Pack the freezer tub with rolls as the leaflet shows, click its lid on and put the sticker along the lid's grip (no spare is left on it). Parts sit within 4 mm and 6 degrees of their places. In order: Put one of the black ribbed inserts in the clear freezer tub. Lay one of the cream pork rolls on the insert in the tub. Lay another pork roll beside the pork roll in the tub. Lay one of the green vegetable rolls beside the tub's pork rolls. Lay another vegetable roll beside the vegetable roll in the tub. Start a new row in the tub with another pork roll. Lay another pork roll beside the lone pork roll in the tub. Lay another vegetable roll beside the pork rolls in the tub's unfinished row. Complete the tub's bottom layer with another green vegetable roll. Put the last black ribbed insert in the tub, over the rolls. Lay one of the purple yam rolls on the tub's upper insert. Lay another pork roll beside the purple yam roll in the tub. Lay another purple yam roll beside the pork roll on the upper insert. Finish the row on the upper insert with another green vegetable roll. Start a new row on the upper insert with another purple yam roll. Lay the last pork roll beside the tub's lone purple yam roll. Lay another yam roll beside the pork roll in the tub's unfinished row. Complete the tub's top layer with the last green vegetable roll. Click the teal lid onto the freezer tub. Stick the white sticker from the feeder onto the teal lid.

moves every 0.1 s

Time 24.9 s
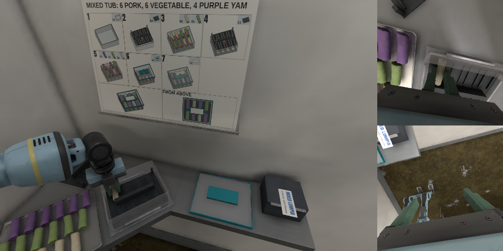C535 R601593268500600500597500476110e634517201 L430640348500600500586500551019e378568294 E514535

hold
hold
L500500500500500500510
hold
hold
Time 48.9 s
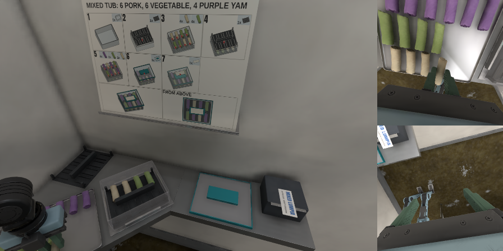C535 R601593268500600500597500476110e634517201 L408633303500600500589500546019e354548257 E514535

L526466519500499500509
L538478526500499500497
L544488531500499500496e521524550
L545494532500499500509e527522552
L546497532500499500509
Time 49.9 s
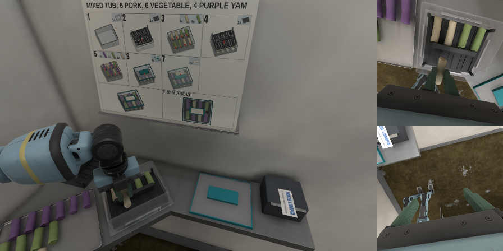C535 R601593268500600500597500476110e634517201 L449622331500600500587501549018e383566299 E514535

L544501530e544504529
L541504528
L529513520501499499500
L515525510
L505534504
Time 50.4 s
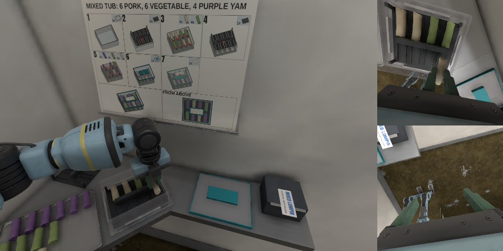C535 R601594268500600500597500476110e634517201 L469628345500600500586500550018e401571309 E514535

L501538501
L500531499
L499521499
L499510500500500500500
hold
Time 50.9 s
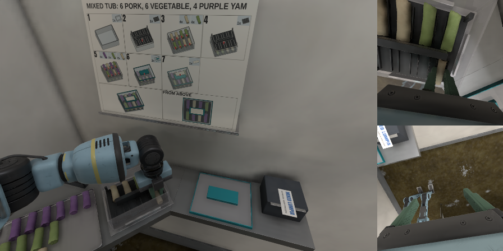C535 R601594268500600500597500476110e634517201 L469641345500600500586500550018e403577308 E514535

hold
L500500500500500500510
hold
hold
hold
L500498500
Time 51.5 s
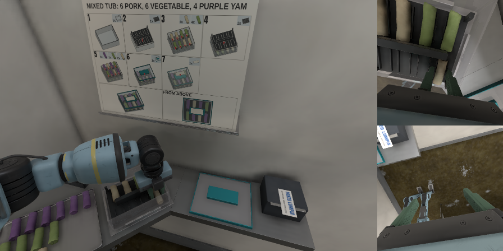C535 R601594268500600500597500476110e634517201 L470641345500600500586500550028e403577308 E514535

L500489500
L500477500e497487504
L499463500
L495457497
L481467487
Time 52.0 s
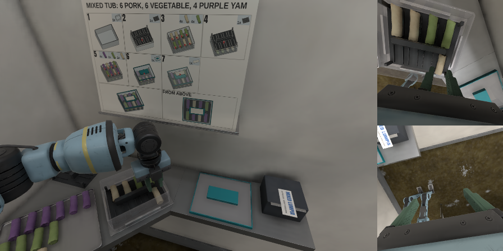C535 R601593268500600500597500476110e634517201 L469627345500600501586499550028e400570309 E514535

L465484477
L457494472499499500500
L456499471
L457500471500499501500
L457500470500499501500
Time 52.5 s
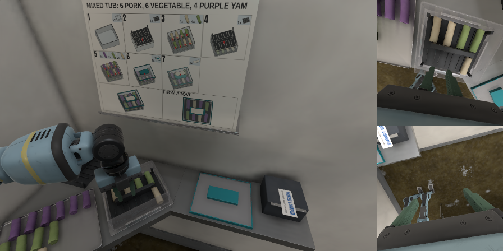C535 R601593268500600500597501476110e634517201 L448622331500600501586500551028e379566295 E514535

L457500471499499500500
L456501471499499500500
L457500471
L457500471499499500500
L457501470
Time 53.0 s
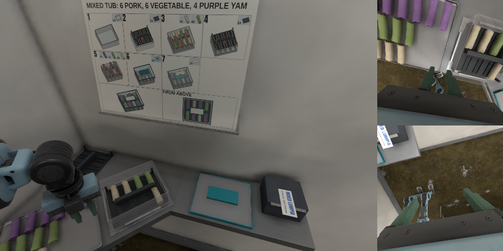C535 R601593268500600500597501476110e634517201 L424622315500600500585500553028e360557273 E514535

L457502471500499500500
L457505471500499500500
L458510472e488476453
L464520476499499500500
L472528481
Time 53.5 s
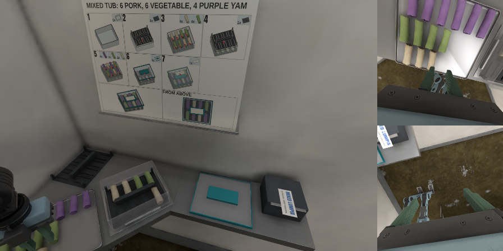C535 R601593268500600500597501476110e634517201 L402627300500600500584500554028e352544249 E514535

L484528489
L494523496
L500513499
hold
hold
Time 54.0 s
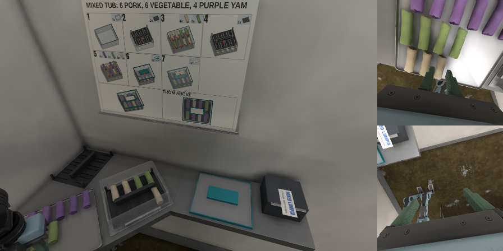C535 R601593268500600500597500476110e634517201 L398637297500600500584500554028e352543249 E514535

hold
L499506501501499500500
L499512502
L500514501
L500512500
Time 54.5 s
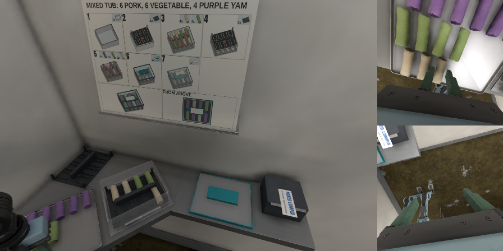C535 R601593268500600500597500476110e634517201 L398642297500600500584500555028e353545250 E514535

L500508499
hold
L500500500
hold
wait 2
L500500500500500500497
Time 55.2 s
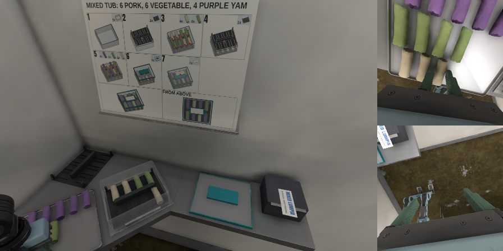C535 R601593268500600500597500476110e634517201 L398643297500600500583500555027e353545251 E514535

L500500500500500500496
hold
L500500500500500500497
hold
L500500500500500500497
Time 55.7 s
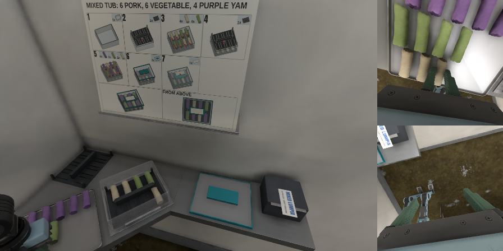C535 R601593268500600500597500476110e634517201 L398643297500600500583500555021e353545251 E514535

hold
hold
L500493500
L500481501
L504469503500500500497
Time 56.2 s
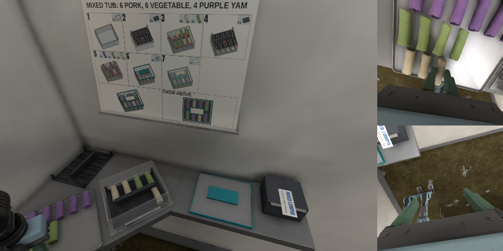C535 R601593268500600500597500476110e634517201 L398638297500600501583500555020e353544250 E514535

L509459507500500500496
L520461514500501500509
L532472522500501500497
L541485528499501500496
L544493531499501500509
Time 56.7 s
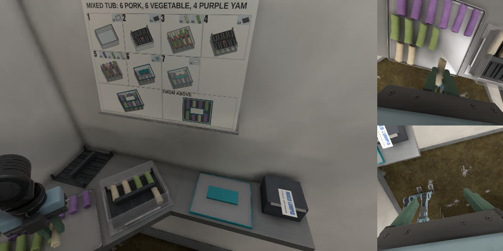C535 R601593268500600500597500476110e634517201 L413622308500600500584500554018e354548257 E514535

L546496532500501500509
L545499531e526525552
L546500531501501500500e530521550
L545500531501502500500
L545501531
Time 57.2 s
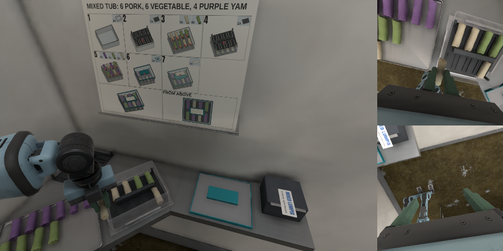C535 R601594268500600500597500476110e634517202 L435622323500600500585500552018e368561285 E514535

L545500531500501500500
L545501531500501500500
L544502530
L535508524501501500500
L521519514e521507513
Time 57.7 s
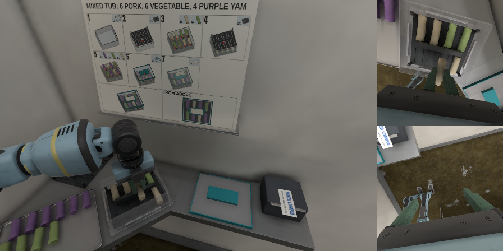C535 R601594268500600500597500476110e634517201 L459625339499600500586501551018e390569303 E514535

L508530505
L502537501500500499500
L500535500
L500526500
L500514500
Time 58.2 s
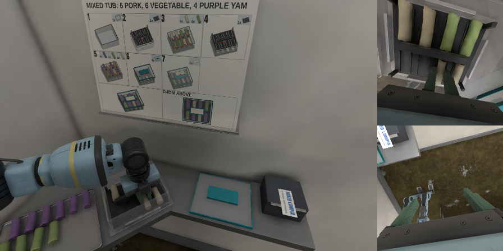C535 R601593268500600500597500476110e634517201 L460640340500600500586500551018e393575303 E514535

hold
L499501500
hold
hold
L500500500500500500510
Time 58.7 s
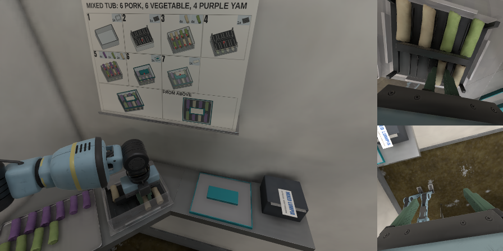C535 R601593268500600500597500476110e634517201 L460641340500600500586500551021e393576303 E514535

hold
hold
hold
L500493500
L500481500
L498467500
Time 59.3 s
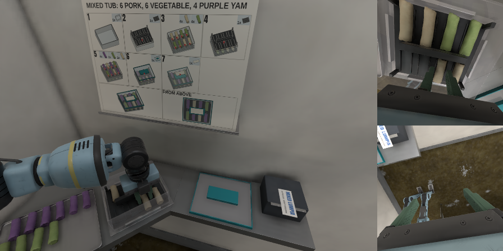C535 R601593268500600500597500476110e634517201 L460637340500600500586500551028e393574303 E514535

L495456499
L483461494e482479495
L465478486
L451493481
L447498481
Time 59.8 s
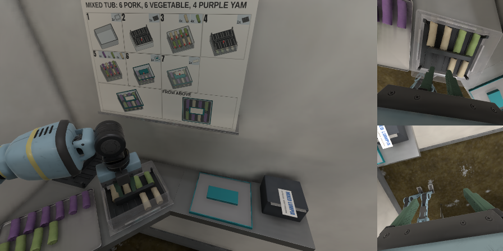C535 R601593268500600500597501476110e634517201 L446622335500600501586500551028e379565296 E514535

L448500481
L449500481
L448501480
L447501480
L448503481
